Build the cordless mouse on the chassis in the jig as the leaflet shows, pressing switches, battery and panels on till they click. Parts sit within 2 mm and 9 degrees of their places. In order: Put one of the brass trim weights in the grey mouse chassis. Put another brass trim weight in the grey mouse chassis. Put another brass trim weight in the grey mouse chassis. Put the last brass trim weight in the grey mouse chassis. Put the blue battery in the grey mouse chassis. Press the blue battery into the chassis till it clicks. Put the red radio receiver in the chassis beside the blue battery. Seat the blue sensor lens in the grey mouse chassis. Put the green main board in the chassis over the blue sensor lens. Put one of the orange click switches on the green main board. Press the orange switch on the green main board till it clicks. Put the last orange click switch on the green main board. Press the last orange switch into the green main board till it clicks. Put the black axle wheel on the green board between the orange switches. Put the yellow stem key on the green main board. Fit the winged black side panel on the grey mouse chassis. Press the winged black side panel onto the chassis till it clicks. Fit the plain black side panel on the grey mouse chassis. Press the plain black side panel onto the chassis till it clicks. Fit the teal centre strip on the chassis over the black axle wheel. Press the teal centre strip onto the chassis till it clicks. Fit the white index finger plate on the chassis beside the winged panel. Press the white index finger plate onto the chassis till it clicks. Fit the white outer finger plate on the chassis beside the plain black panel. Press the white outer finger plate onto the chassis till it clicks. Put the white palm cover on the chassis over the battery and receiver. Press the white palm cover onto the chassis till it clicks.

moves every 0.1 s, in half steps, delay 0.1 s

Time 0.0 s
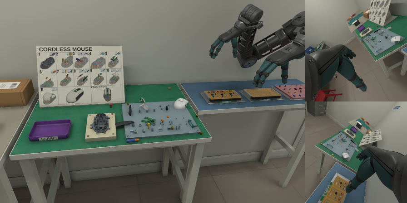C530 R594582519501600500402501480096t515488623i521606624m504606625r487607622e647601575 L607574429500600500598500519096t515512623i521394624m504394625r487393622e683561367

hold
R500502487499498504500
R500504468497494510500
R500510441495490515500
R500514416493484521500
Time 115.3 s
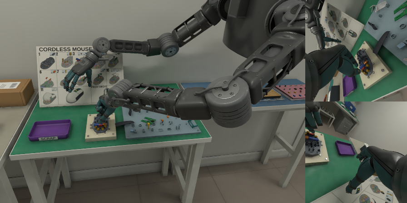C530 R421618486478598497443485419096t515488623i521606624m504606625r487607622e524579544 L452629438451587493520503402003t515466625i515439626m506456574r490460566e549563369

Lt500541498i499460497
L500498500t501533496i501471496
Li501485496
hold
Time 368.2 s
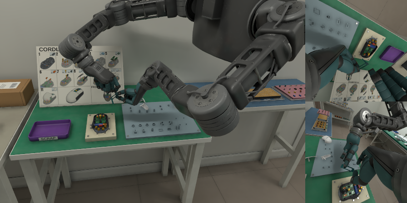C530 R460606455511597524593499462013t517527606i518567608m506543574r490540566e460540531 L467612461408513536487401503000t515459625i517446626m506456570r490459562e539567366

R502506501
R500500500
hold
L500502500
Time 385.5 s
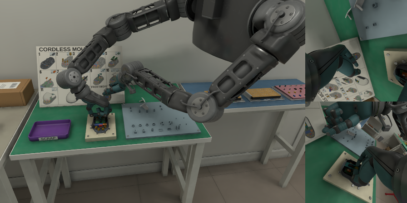C530 R450637454499600502598500520004t517532606i518559608m507543570r490541563e463553515 L450625486414551501471454416002t515466625i516440625m506456574r490459566e547591406

hold
hold
Rt500499500i500501499m500500501
Rt500497501i499505500m500500502r500500502
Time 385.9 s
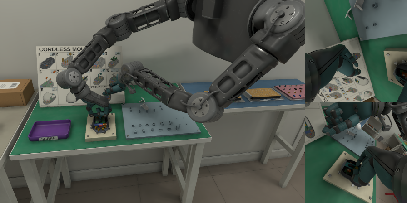C530 R450637454499600502598500520004t517532606i518559608m507543570r490541563e463553515 L450625486414551501471454416002t515466625i516440625m506456574r490459566e547591406

Rt500496501i499507500r500500503
Rt500496500i499506500m500500502
Rt500498500m500500502
hold
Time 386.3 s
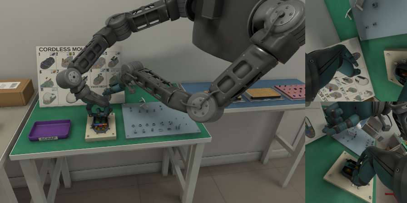C530 R450637454499600502598500520011t517528607i517565608m507543572r490541565e463553515 L449625486414551501471454416002t515466625i516440625m506456574r490459566e547591406

hold
R500498500
R500488500
R500476500
R500472500
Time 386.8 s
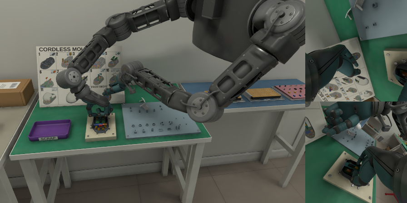C530 R450636454499600502598500520013t517527607i517567608m507543574r490541566e463552515 L450625486414551501471454416002t515466625i516440625m506456574r490459566e547591406

R502476501
R502486501
R500494500
hold
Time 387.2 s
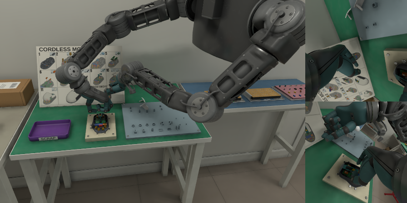C530 R450631454499600502598500520013t517527607i517567608m507543574r490541566e462551517 L449625486414551502471454416002t515466625i516440625m506456574r490459566e547591406

hold
R499500497
R502498485504498500500
R505498473508496503500
R506498475508496503500
